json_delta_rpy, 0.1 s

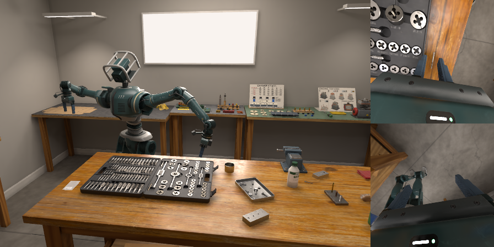R 301 -368 241, 0 1 -100, 0 -100 -1, 110. L 45 721 62, 12 -22 -97, -90 -44 -1, 28. Base. Camera 1371 1609 756, -76 -58 -29, -61 80 -1

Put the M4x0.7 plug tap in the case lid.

{"left": {"position": {"x": -0.9, "y": 0.5, "z": -2.7}, "rotation": {"roll": 0.2, "pitch": 0.0, "yaw": 0.4}}}
